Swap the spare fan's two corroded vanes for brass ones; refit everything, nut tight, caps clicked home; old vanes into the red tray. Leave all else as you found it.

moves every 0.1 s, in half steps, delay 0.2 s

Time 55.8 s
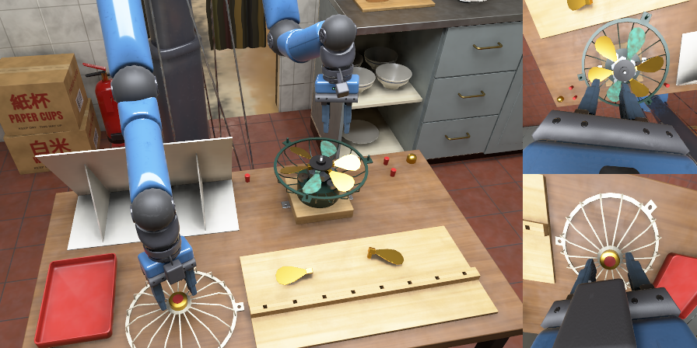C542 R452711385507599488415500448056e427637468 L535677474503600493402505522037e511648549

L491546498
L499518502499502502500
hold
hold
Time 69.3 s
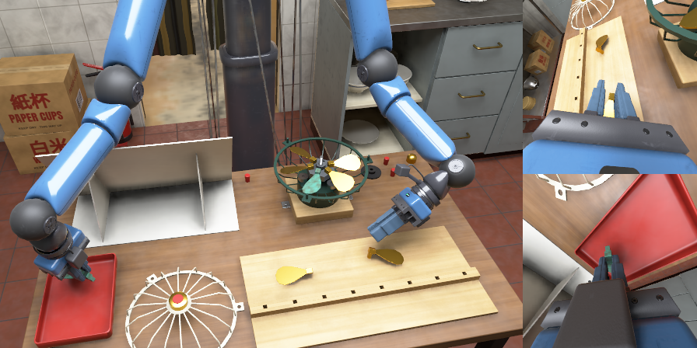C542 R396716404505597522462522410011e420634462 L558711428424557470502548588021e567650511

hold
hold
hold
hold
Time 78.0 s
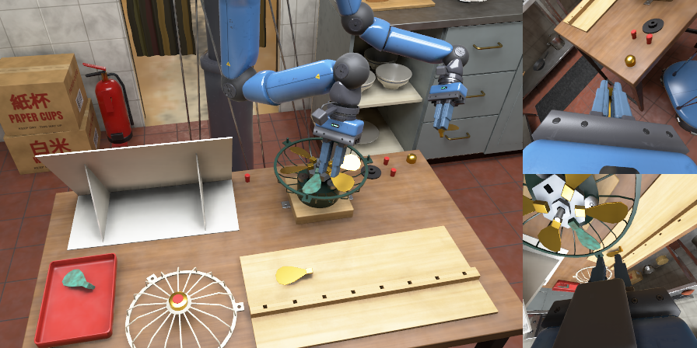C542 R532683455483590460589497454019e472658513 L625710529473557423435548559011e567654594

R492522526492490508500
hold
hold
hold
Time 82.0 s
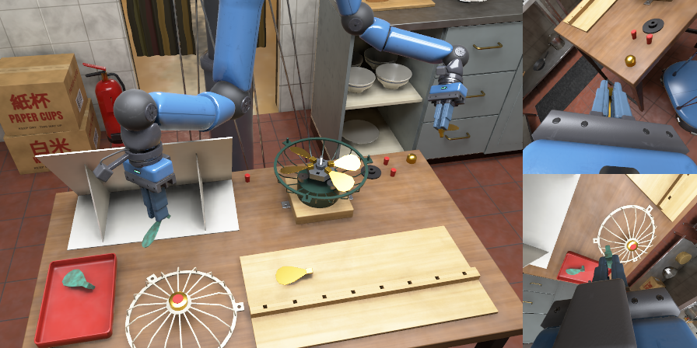C542 R436683410507599486578485439011e472655481 L625710529473557423435548559011e567654594

R419560451528506518500
R416572443519498538500
R413584436507488556500
R416592434497476567500
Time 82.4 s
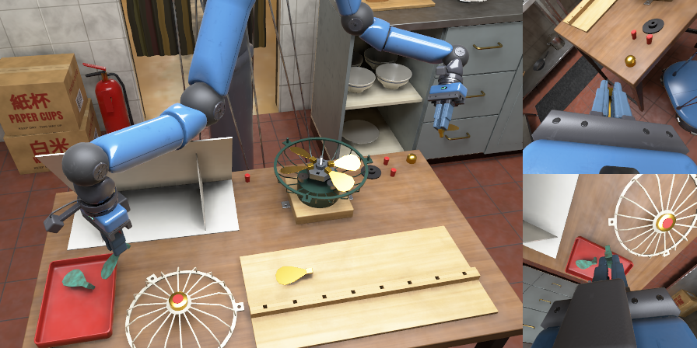C542 R417697399493600506575509435011e462645464 L625710529473557423435548559011e567654594

R426590441493472569500
R448574457495476553500
R470556472495482533500
R489540485496490515500
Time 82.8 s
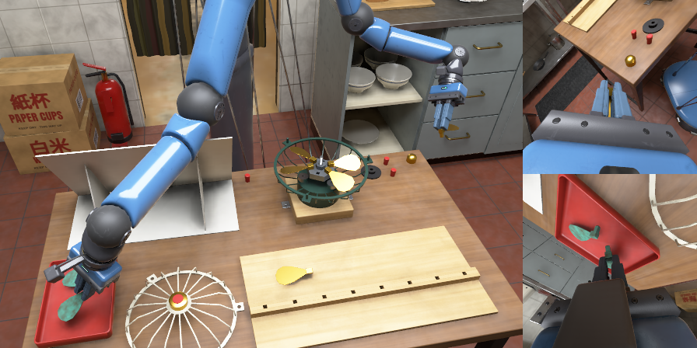C542 R401715388450586500573543447011e463641456 L625710529473557423435548559011e567654594

R500528496
R504514498
R503504501
hold
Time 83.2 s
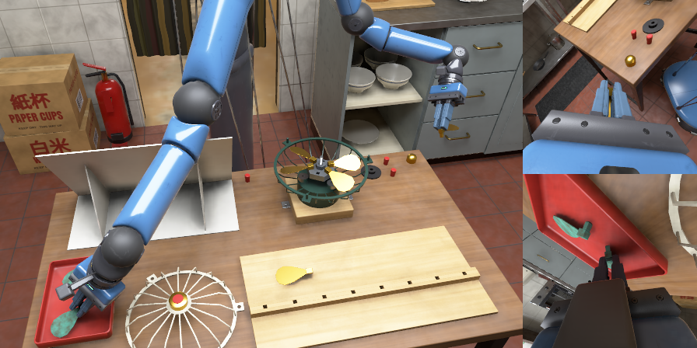C542 R399722386444583497572547449011e463638453 L625710529473557423435548559011e567654594

hold
hold
R500502500500500500511
hold
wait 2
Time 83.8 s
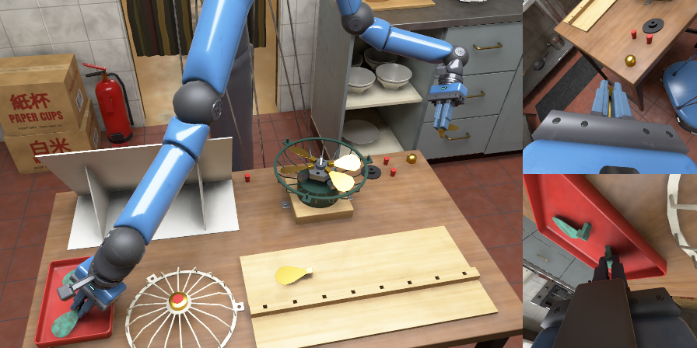C542 R399722386444583497572547449011e463638453 L625710529473557423435548559011e567654594

hold
hold
R500498500
R502484499500502500500
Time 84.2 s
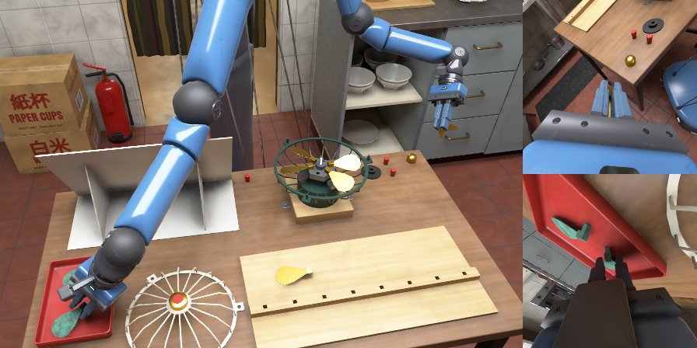C542 R399722386444583497572547449022e463638453 L625710529473557423435548559011e567654594

R506464499
R532452493499508498497
R570448484498516496497
R599452480498520496500
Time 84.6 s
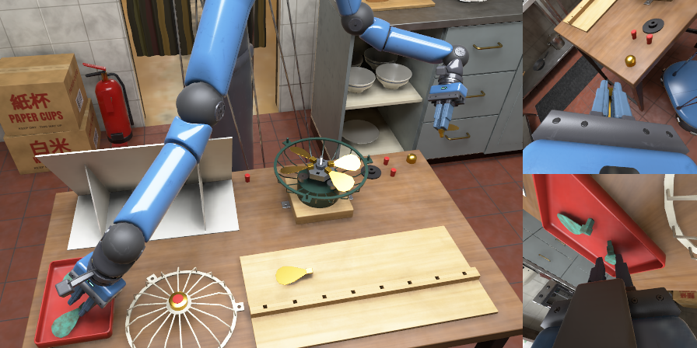C542 R402715385445583498571546447022e465641455 L625710529473557423435548559011e567654594

R615462482500522496500
R622472485501522497500
R625478491501522497500
R626482499501522497500
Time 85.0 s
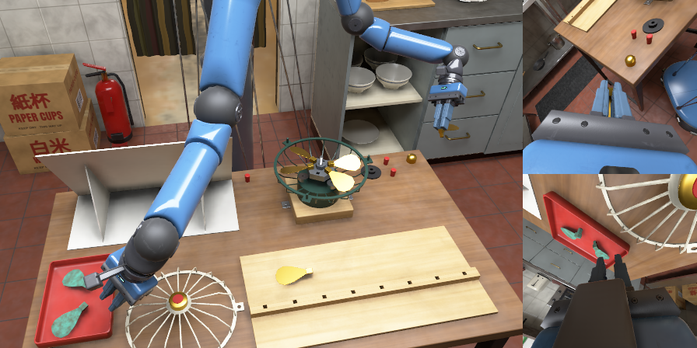C542 R426707381447585506563544436019e476642454 L625710529473557423435548559011e567654594

R627484505499522498500
R628488511499522498500
R627492516502524499500
R628494522502524499500
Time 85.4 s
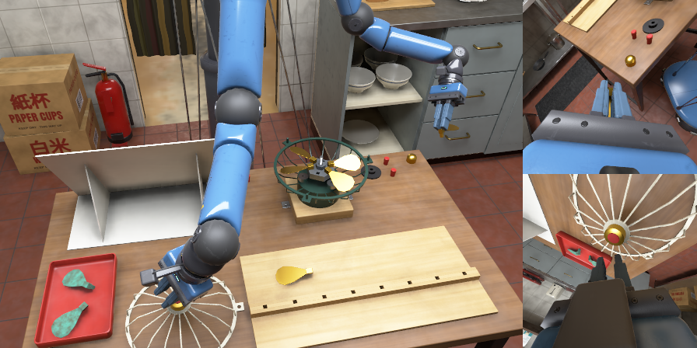C542 R454703382450585514553543426019e486643453 L625710529473557423435548559011e567654594

R626498527502522499500
R623502535500522500500
R623504540500522500500
R620508548503522501500
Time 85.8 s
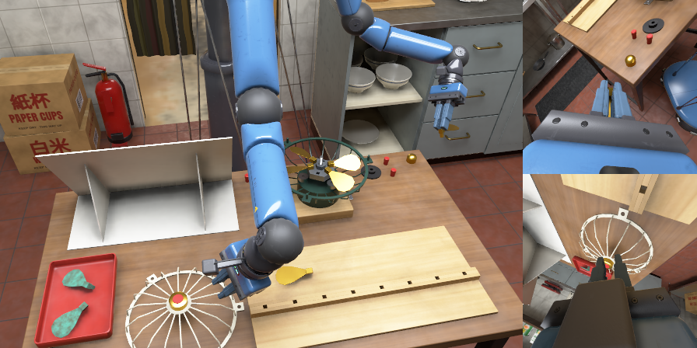C542 R482702388452585522539543419019e497642453 L625710529473557423435548559011e567654594

R618512553503522501500
R611522558501522502500
R600530563501522502500
R574534553503518501500
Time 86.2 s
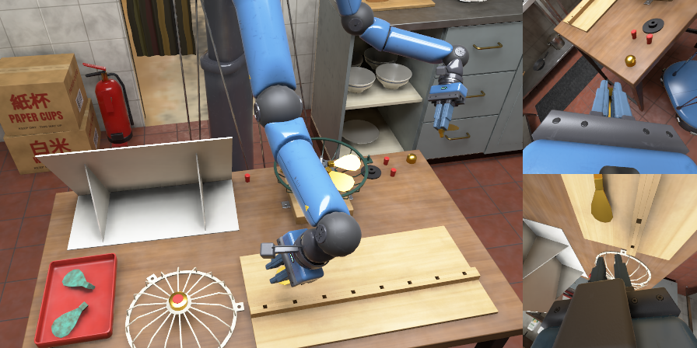C542 R507705399455584530525544414019e506642455 L625710529473557423435548559011e567654594

R542534536503514501500
R519524518
R505510507
hold
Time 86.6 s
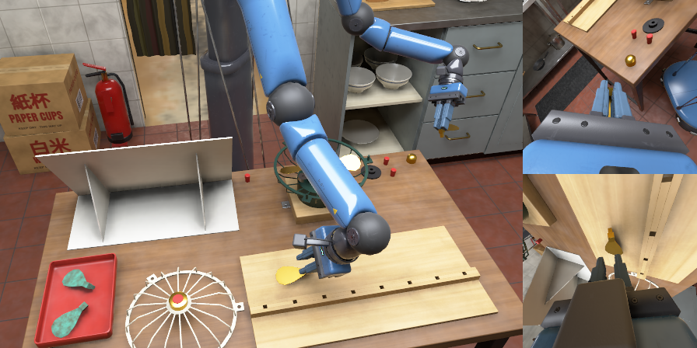C542 R518712407457583535516545412019e511641456 L625710529473557423435548559011e567654594

hold
hold
hold
R500500500
R502502499
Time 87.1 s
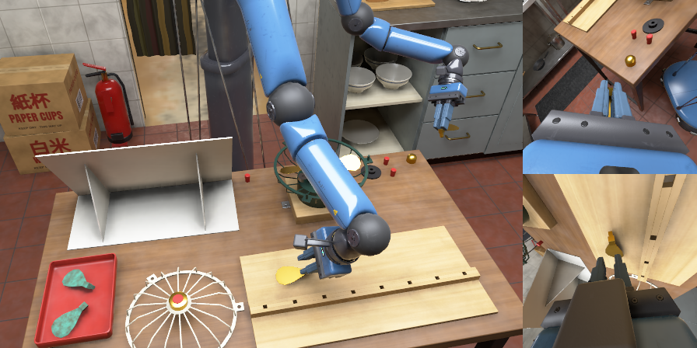C542 R518712407458584535516545412019e511641456 L625710529473557423435548559011e567654594

hold
hold
R499518503500502500500
R498536505501502502500
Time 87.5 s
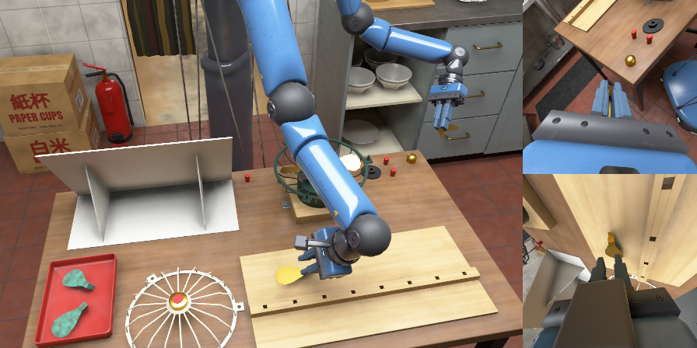C542 R519713407458583535516545412019e511641456 L625710529473557423435548559011e567654594

R501536508
R505528511500500500481
R503516507
hold
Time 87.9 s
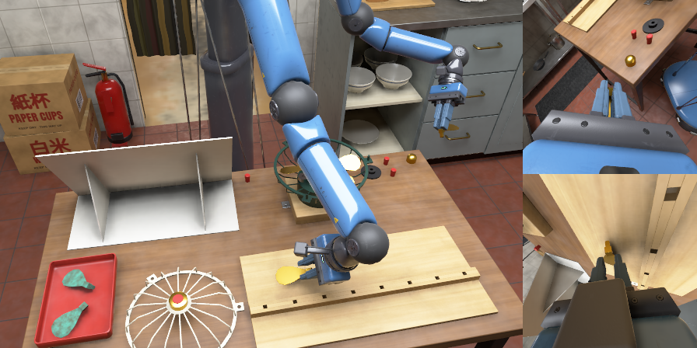C542 R519720409457583536515546412019e513639454 L625710529473557423435548559011e567654594

hold
hold
hold
R500496500 L497496499
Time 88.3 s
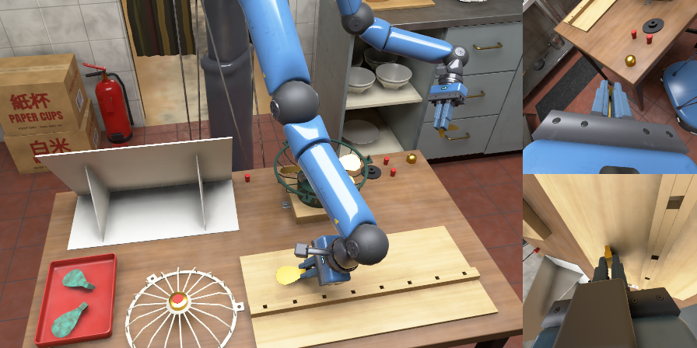C542 R519721409458583536515546412011e513639454 L625710529473557423435548559011e567654594

R503486501 L491480495
R511476504 L482460488
R536472512 L469432479
R567472523 L461410471
R596470530 L456402469
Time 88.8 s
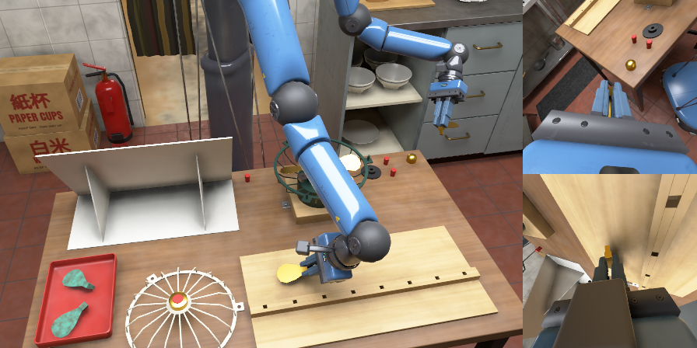C542 R521717410458583536515546412011e513640456 L623704527473558423435548559011e562656594

R614466535 L458406470
R617464536 L471426478
R609466535500502500500 L480452485
R585472528 L490476491
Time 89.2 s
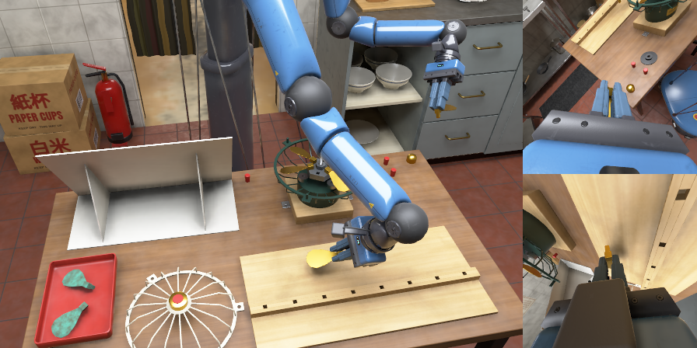C542 R543710417457583536515546412011e525636457 L613683520473558423435548559011e555658595

R554482518
R526492508 L498498501
hold
hold
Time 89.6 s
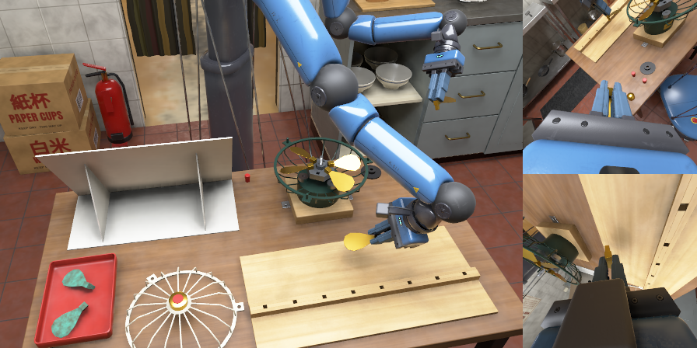C542 R559705422457583536514545412011e534629456 L612679519473557423435548559011e555658595

hold
R500498500
B495497493
B486492481
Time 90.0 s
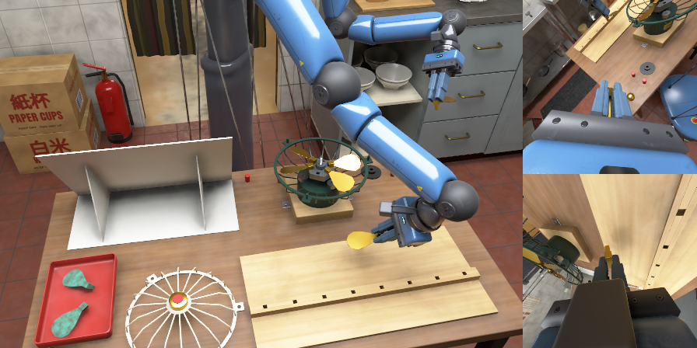C542 R559705422458583536514545412011e534629456 L612679519473557423435548559011e555658595

B475488469
B467484458
B460480449
B455478443
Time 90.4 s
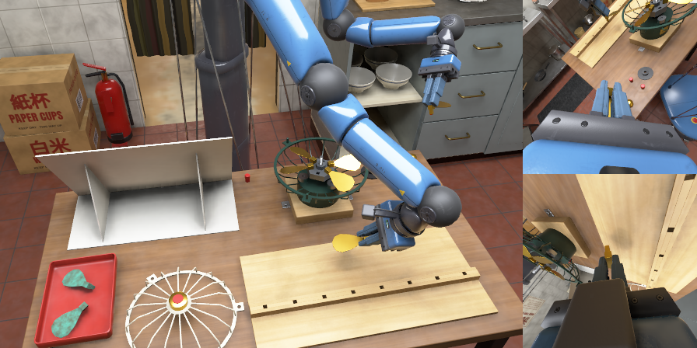C542 R543706418459583539508546411011e513629454 L602680511467557425439548563011e547658589

B451478439
B452478438
B454479441
B459481446
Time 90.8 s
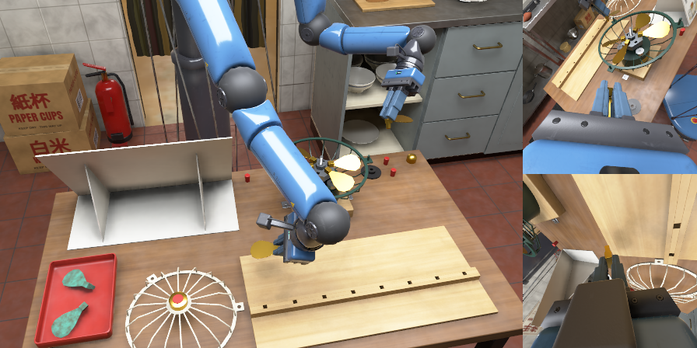C542 R491705413468583546492546411011e469629454 L566679494454557432451548573011e527658581

B465484454
B473487465
B482491477
B493496490
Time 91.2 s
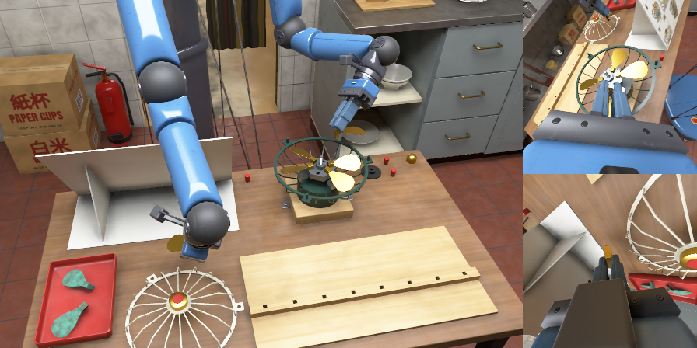C542 R449705417476583550479546414011e437630460 L535679486445557440463548580011e512658578

hold
hold
hold
hold
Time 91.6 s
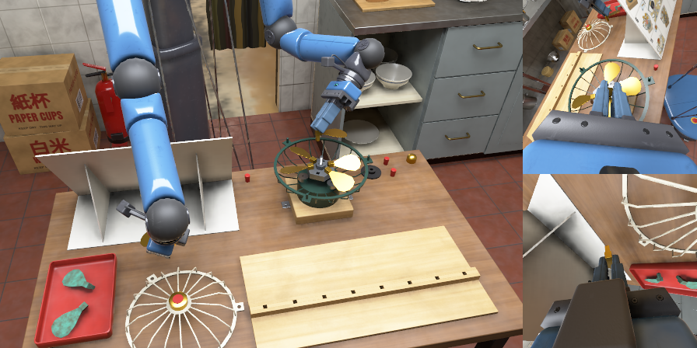C542 R442705419477583551476545414011e433630461 L530679485443557441466548581011e510658577

hold
L496494499511488502500
L501496493523474507500
L506504484536458510500
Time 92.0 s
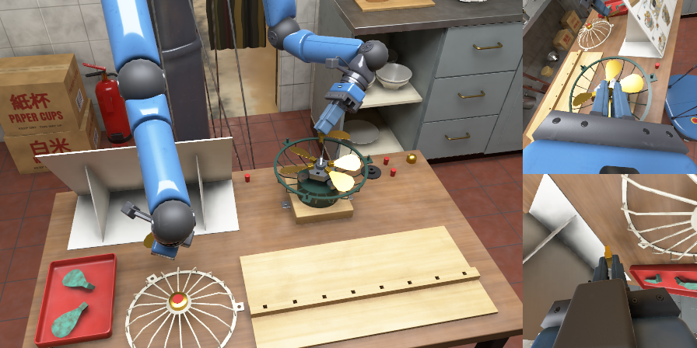C542 R442705419477583551476545414011e433629461 L530679485443558441464547581011e510658577

L507510477545442513500
L507512474546432514500
L504514474541428514500
L503514479532434512500
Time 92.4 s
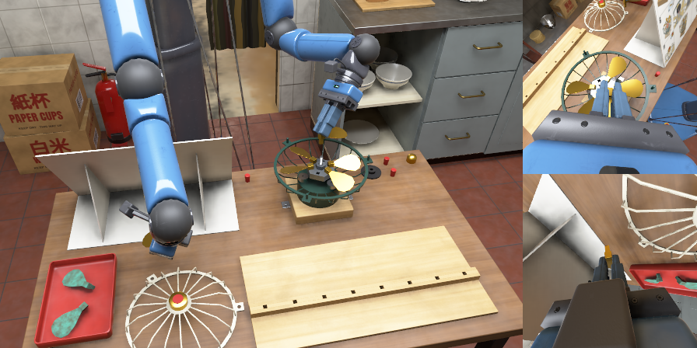C542 R443705419477583551476545414011e433629461 L532680481459571442433520572011e508658576

L502516486523448507500
L502520494513468503500
L501524498
L502516501
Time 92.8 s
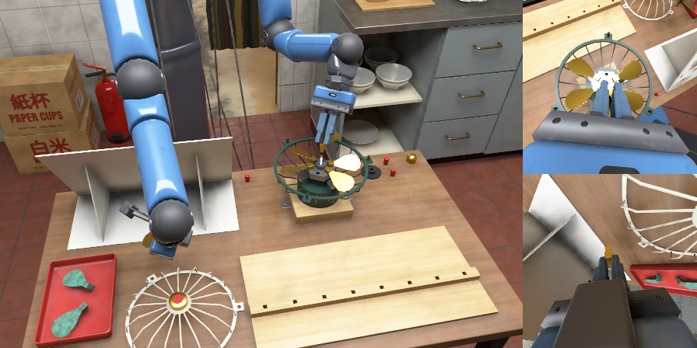C542 R442705419477583551476545414011e433629461 L532684476479581445407501538011e507658576

L502504501500500500500
hold
hold
L500504500
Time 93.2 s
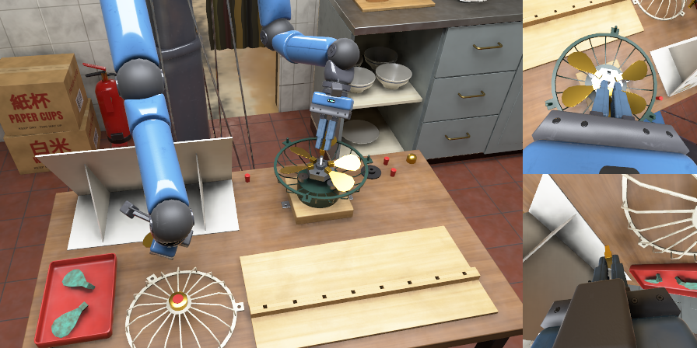C542 R443705419477583551476545414011e433629461 L533687477480581446406500535011e506658576

L502512501
L503514503
L503512503499498502500
L503514503
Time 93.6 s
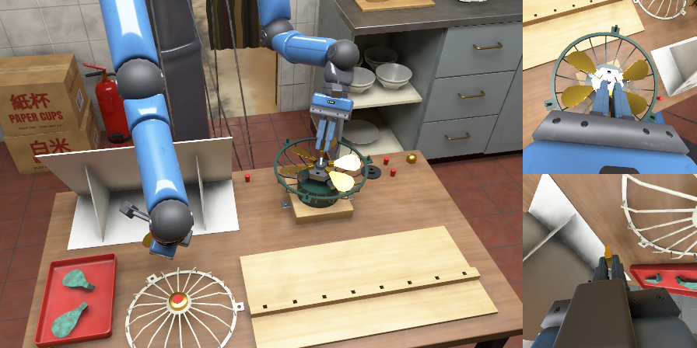C542 R442705419477583551476545414011e433629461 L533689477480581446406500535011e506658577

L502514501
L502512501
L500512500
L499512502503500500500
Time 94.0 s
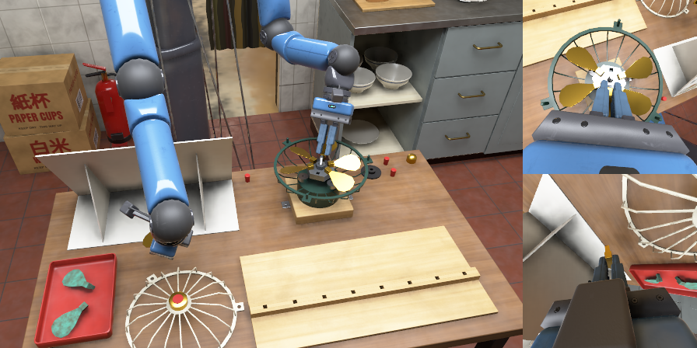C542 R442705419477583551476545414011e433629461 L533691477480581445406500535011e506658577

hold
L500512500
hold
L500510500
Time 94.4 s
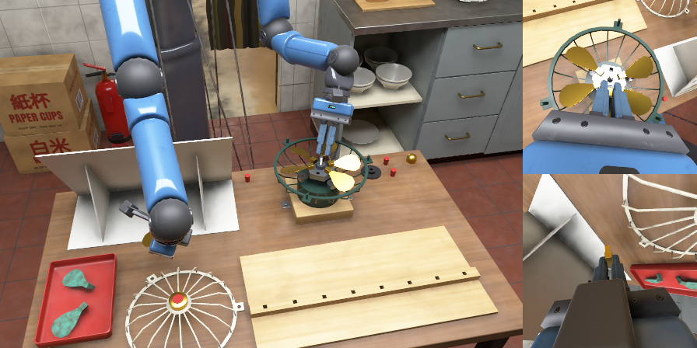C542 R442705419477583550476545414011e433629461 L533691477480581445406500534011e506658577

L500502500
L500496500
L498496499
L498500499
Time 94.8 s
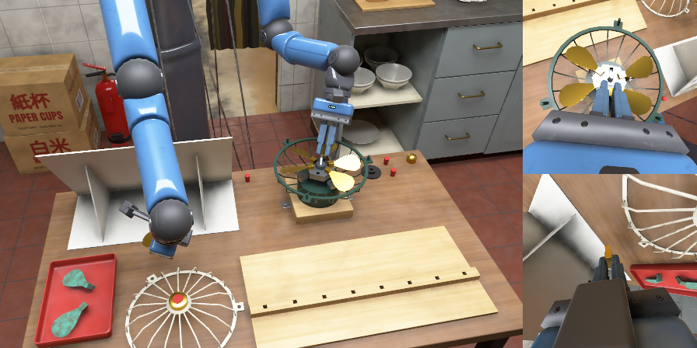C542 R442705419477583551476545414011e433630461 L533691477480581445406500535011e506658577

L500506500
L499510502
L499512502
hold
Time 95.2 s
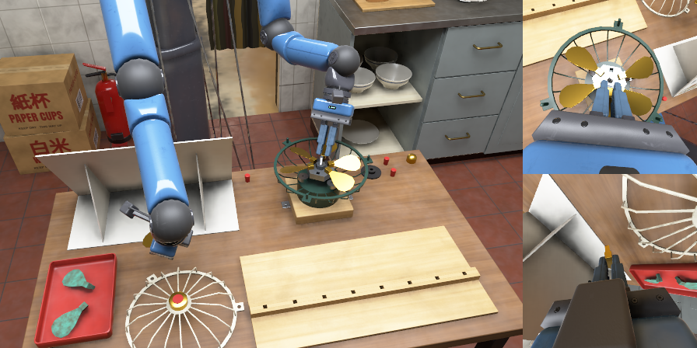C542 R442705419477583550476545414011e433629461 L533692477480581445406500535011e506658577

hold
L500502500
L499494502
L500496503
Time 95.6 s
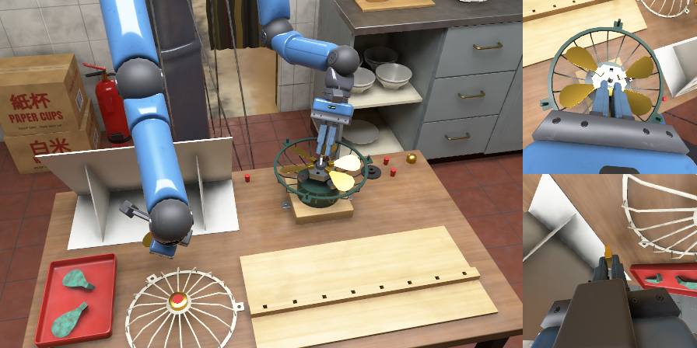C542 R442705419477583551476545414011e433629461 L533691477480581445406500535011e506658577

L502500504
L499508504
L499510502
L499508502
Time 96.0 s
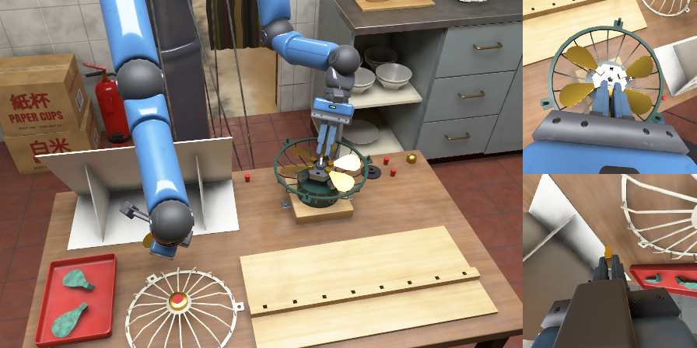C542 R442705419477583551476545414011e433630461 L533692477480581446406500535011e506658577

hold
L500500500500498500500
hold
hold
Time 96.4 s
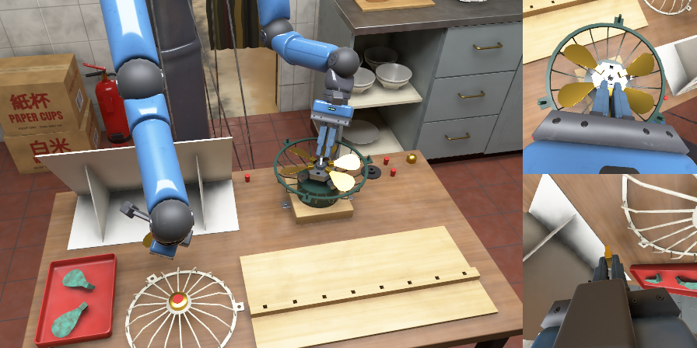C542 R442705419477583551476545414011e433630461 L533693477480581446406500534011e506658578

L499508502
L500514500500500500510
L500512500500500500508
hold
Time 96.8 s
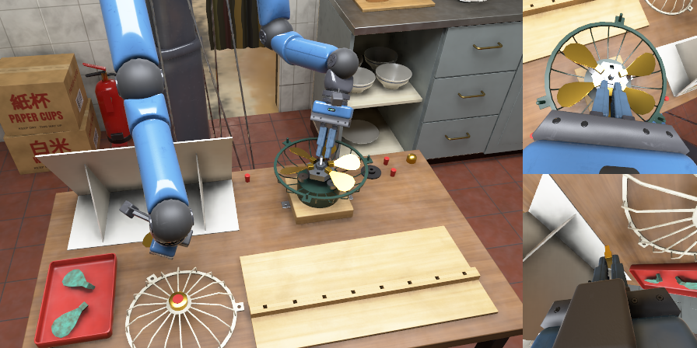C542 R442705419477583551476545414011e433629461 L533695477480581445406500534011e505658578

hold
R503498500498500499500 L500498500500500500517
R510492498488494495500 L500490500
R517486496480490490500 L500482500
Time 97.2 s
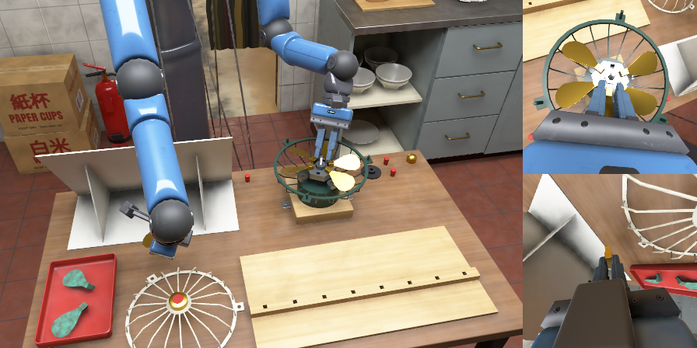C542 R443705418477583550476545414011e433630461 L533695477480581445406500534019e505658578

R520484499475490489500 L500478503
R525480498475488489500 L502474504503500500500
R558470503475474486500 L522458514513492501500
R600460511476460485500 L547442528526482501500
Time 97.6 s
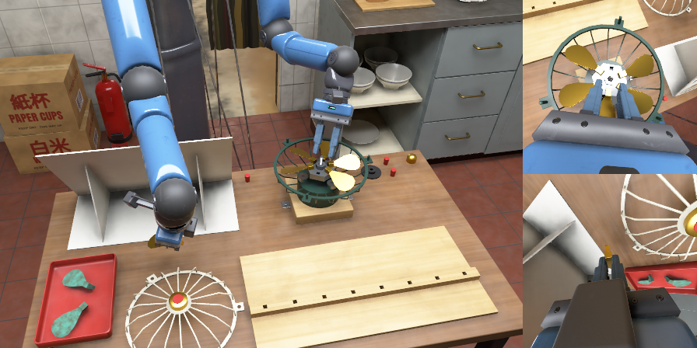C542 R447701418481593533487530406011e431641473 L534691477480582446406500534038e506658577

R622458522481454488500 L579458546538474502500
R627460532484452494500 L607486560548466500500
R624466540487450499500 L612524564549464498500
R621468550489450504500 L603558561544466496500
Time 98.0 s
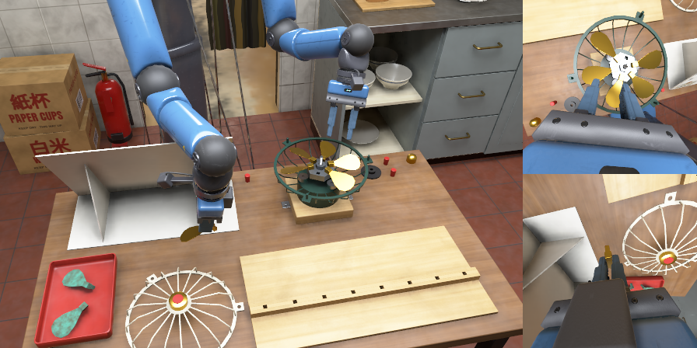C542 R472693422482598511522515403011e440644482 L550683487488593466401493514038e514655568

R616470559486450504500 L584586553538470493500
R610474565480450504500 L564604543531476492500
R605478571476450506500 L543614530522482493500
R601480578475450507500 L525614520514488493500
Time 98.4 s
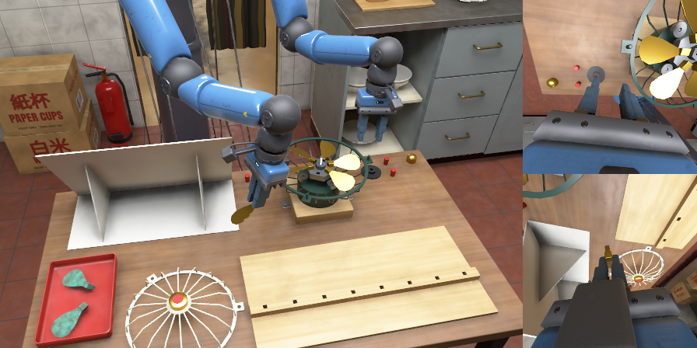C542 R498686434478597491557505418011e452643491 L569700498496600492401495490038e520652564

R598486586474450512500 L514592512508492494500
R591492590473450513500 L505564507
R575502587474454514500 L502532501501500498500
R556514576477460517500 L500510500
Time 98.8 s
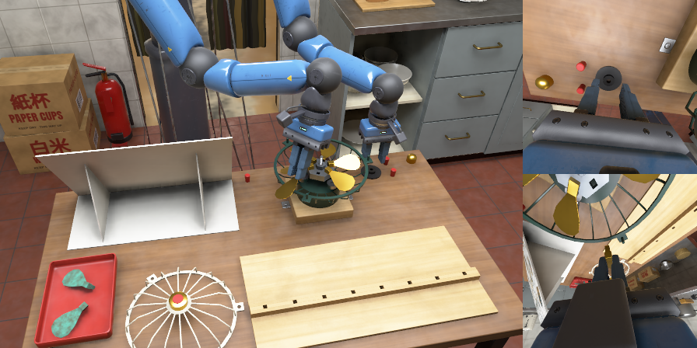C542 R520683453479590463584497445011e460644505 L572720501499600500401499483038e522651562

R533526547484472512500 L497500500
R513532519492486506500
R500524503
hold
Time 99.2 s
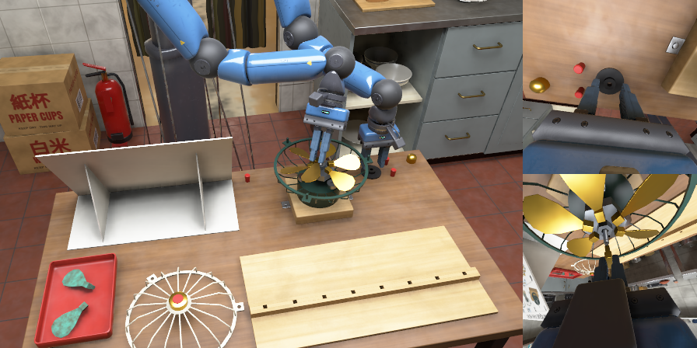C542 R528688464480582447594500465011e462644513 L572721501500600500401500483038e522651562

R498500499
hold
hold
hold
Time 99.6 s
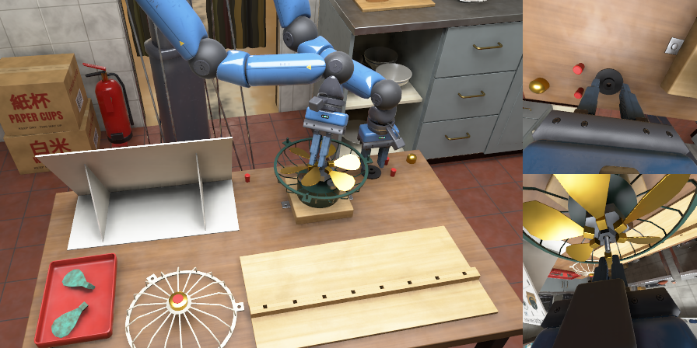C542 R528689464480583447594500465011e462644513 L572721501500600500401500483038e522651562

hold
R500498500
hold
hold
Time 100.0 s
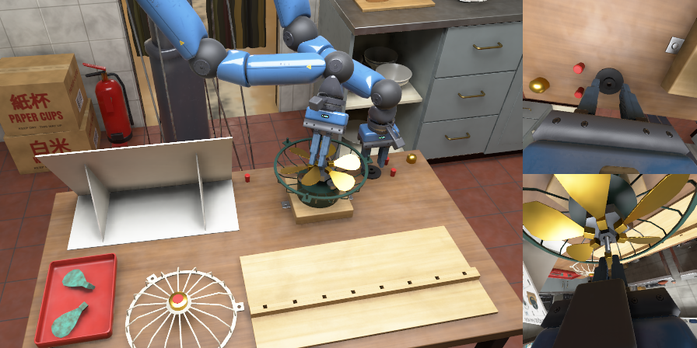C542 R528689464480583447594500465011e462644513 L572721501500600500401500483038e522651562

R504506501498496499500 L502510501
R507514501494494498500 L503520503
R503518500 L502522501
R501516498498498499500 L500520500
